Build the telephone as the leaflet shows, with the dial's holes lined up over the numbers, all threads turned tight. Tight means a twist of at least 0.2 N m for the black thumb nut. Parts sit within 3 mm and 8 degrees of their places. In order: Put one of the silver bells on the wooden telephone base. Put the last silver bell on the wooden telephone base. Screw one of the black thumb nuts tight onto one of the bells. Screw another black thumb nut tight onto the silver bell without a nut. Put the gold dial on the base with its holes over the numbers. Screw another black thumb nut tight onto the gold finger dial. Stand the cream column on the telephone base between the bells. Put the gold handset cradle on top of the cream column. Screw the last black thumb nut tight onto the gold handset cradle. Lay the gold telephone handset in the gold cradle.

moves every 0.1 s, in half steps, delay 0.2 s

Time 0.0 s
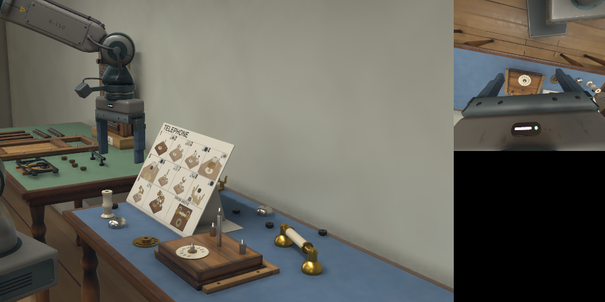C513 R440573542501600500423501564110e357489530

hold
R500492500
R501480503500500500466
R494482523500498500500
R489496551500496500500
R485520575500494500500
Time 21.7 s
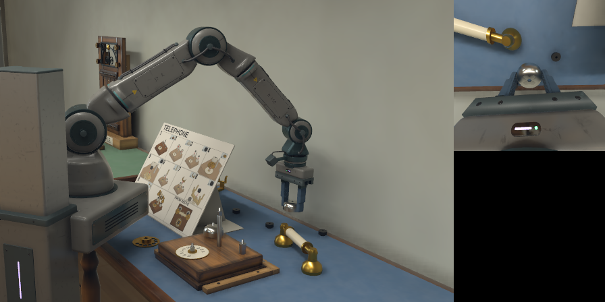C513 R548630629500600501438499579051e483514614

R467474398
R453476406498504501500
R443478413498506501500
R432478418500506500500
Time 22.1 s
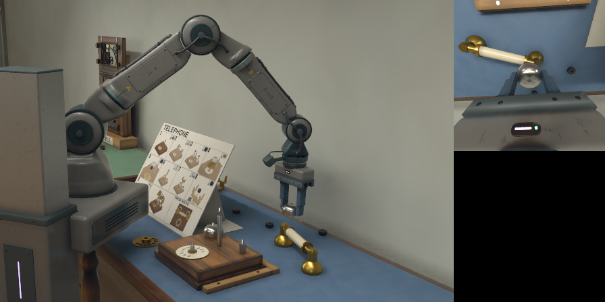C513 R543624607500600501441499581051e480507602

R428476421500504500500
R423478425500504500500
R421480426
R421480426498504501500
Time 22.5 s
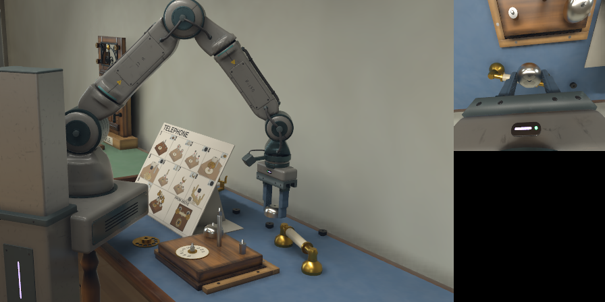C513 R529620590500600500444500583051e472497593

R425486428
R440514442501502502500
R458542461501502502500
R481548479
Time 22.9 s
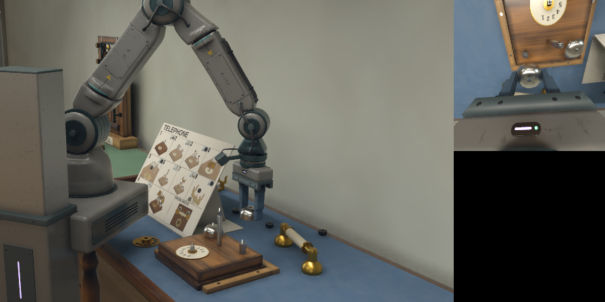C513 R513617574500600500446500584051e461489586

R494536495
R498518501
hold
hold
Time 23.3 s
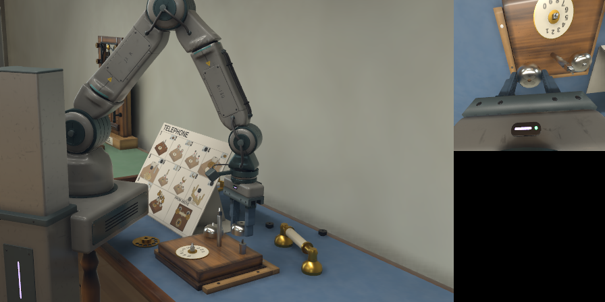C513 R509626571499600500447499585051e464492582

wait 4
R502510499
R506522498
R506536498
R504542499499500498500
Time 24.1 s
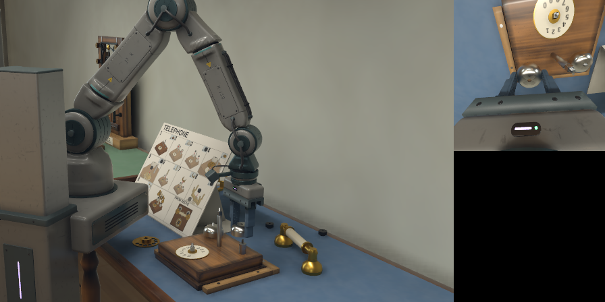C513 R509626571499600500447499585051e465493582

R502538499
R500528500
R500520500
R500516500
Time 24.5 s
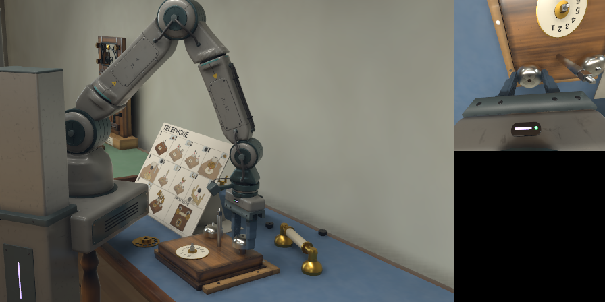C513 R511634570500600500447500585051e471498580

R500510500
hold
hold
R500502500500500500517
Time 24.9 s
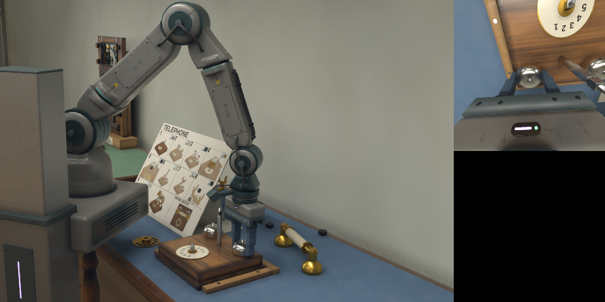C513 R511638570500600500447500585051e473500580

hold
R500502500
hold
hold
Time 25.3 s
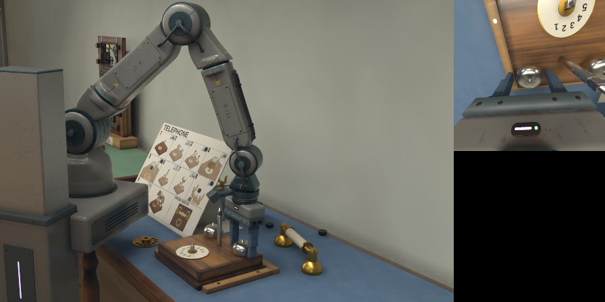C513 R511638570500600500447500585068e473500580

hold
R500488500
R501472502
R503446505500496500500
R509432516500490500478
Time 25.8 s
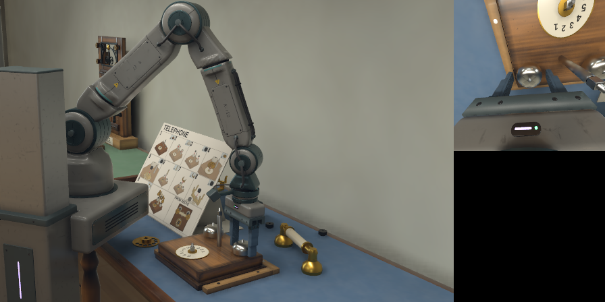C513 R511637570500600500447500585068e473500580

R530446543500482500500
R550472570501476502500
R561494587501472502500
R561504589500470500500
